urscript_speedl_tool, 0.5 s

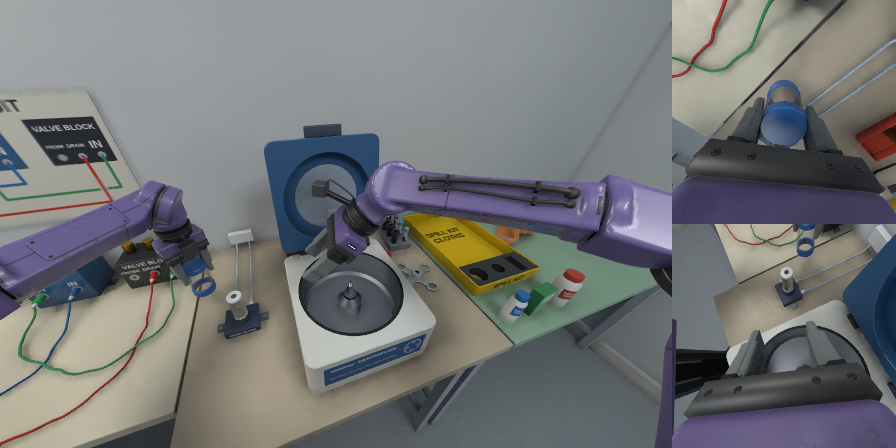R -46 320 324, -65 76 -1, -4 -2 100, 60. L -364 439 408, 0 100 0, 58 0 81, 53. Base. Camera 554, 0 57 82, 100 0 0

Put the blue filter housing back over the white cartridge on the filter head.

speedl(in_tool([0.000, 0.000, 0.000, 0.00, 0.00, 0.00]), a=5) # right
rq_move(93) # right
speedl(in_tool([-0.066, 0.005, -0.068, 0.02, 0.01, -0.65]), a=5) # left
rq_move(137) # left
set_base([0.000, 0.000, 0.000])
